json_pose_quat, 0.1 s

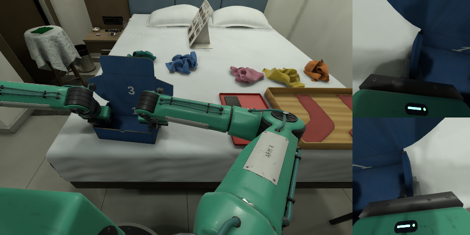R 570 -133 723, 40 -2 -92, -4 -100 0, 9. L 577 97 723, 41 -1 -91, -2 -100 0, 9. Base. Camera 99 -236 1262, 70 3 -72, 6 -100 2
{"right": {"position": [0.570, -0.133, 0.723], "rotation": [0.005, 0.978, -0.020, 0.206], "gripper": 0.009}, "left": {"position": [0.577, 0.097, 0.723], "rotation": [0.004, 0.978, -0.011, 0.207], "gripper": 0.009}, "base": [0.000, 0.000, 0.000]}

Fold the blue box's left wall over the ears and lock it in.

{"right": {"position": [0.570, -0.132, 0.719], "rotation": [0.003, 0.977, -0.014, 0.213], "gripper": 0.007}, "left": {"position": [0.578, 0.098, 0.699], "rotation": [0.004, 0.977, -0.002, 0.211], "gripper": 0.007}}
